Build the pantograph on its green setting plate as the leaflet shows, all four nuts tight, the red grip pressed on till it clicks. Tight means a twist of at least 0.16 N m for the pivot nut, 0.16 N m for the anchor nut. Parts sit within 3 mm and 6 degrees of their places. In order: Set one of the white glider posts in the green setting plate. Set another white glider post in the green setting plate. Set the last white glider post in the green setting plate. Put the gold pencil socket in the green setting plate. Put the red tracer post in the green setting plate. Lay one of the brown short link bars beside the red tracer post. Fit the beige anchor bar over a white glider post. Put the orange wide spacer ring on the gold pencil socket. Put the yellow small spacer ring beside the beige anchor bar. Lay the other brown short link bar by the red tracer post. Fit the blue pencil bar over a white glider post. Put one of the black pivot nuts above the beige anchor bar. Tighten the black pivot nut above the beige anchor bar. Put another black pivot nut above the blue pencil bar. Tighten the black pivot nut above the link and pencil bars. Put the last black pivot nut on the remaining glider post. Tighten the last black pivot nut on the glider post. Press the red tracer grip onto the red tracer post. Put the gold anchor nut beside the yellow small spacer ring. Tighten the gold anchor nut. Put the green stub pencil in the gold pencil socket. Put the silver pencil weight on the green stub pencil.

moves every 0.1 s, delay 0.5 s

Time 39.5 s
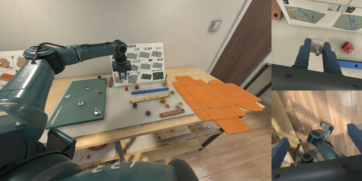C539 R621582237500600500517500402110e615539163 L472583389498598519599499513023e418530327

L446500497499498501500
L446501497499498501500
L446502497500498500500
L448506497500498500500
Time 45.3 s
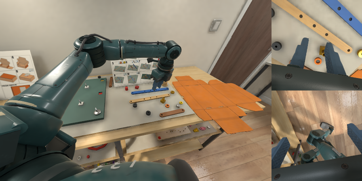C539 R620582237500600500517500402110e615539163 L535581355489598514579500561032e469525331

hold
hold
L500508500
L499515500e501505501
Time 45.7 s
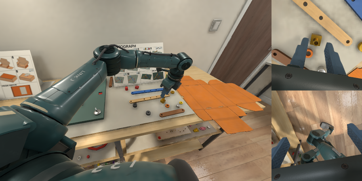C539 R621582237500600500518500402110e615539163 L543592353488598513575500566032e476532329

L499518500e501504500
L499516501e501504500
L499511500e500507501
L499506500e500505501
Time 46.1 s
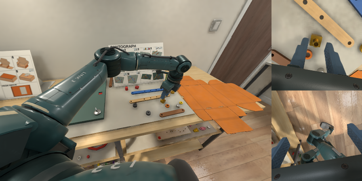C539 R621582237500600500517500402110e615539163 L543593353489598514574499567032e476532330

L500503500
hold
hold
L500500500500500500481
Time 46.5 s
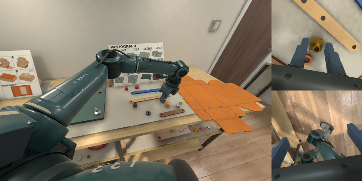C539 R620582237500600500517500402110e615539163 L542600353489598514574499567032e476534330

hold
hold
hold
L499498500
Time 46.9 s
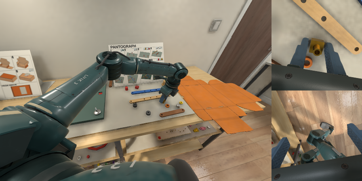C539 R621582237500600500517500402110e615539163 L542601353489598514574499567032e476535330

L497490501500501500500
L492481502500502500500
L475481506500504500500
L458486511500505500500
